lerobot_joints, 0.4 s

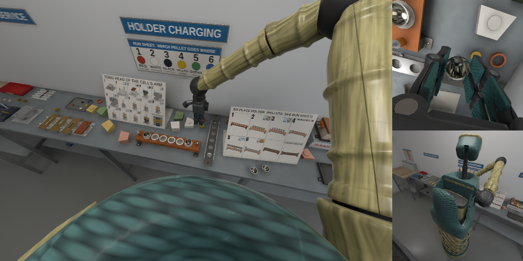R joints 116 1 44 100 -63 -46 -15, 657 127 990, -1 -2 -100, 100 3 -1, 33. Torso joints 797. Base. Camera 121 17 1636, 57 14 -81, 23 -97 0
{"j1.pos": 116.2, "j2.pos": 0.6, "j3.pos": 43.9, "j4.pos": 100.3, "j5.pos": -62.8, "j6.pos": -45.6, "j7.pos": -14.7, "grip.pos": 30, "t1.pos": 797.2, "forward.pos": 0.0, "left.pos": 0.0, "turn_left.pos": 0.0}

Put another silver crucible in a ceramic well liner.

{"j1.pos": 118.7, "j2.pos": -6.5, "j3.pos": 46.1, "j4.pos": 105.0, "j5.pos": -63.2, "j6.pos": -42.5, "j7.pos": -4.3, "grip.pos": 26, "t1.pos": 796.3, "forward.pos": 0.1, "left.pos": 0.0, "turn_left.pos": 0.0}
